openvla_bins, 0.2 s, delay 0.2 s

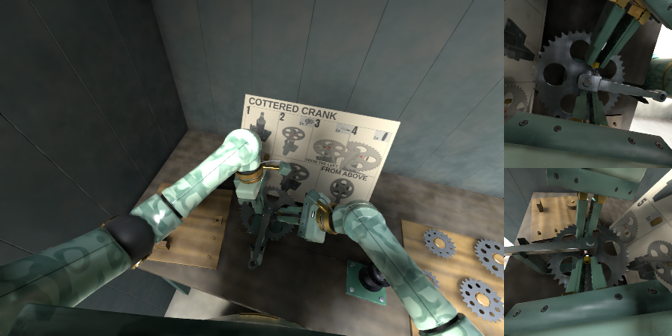R 86 128 633, -70 8 71, 28 -89 37, 13. L 21 110 643, 19 76 62, -29 65 -70, 7. Base. Head 5 52. Camera 691, 0 -62 -79

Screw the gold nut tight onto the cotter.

125 128 128 128 128 128 0 128 128 128 128 128 128 0 128 128 128 128 128
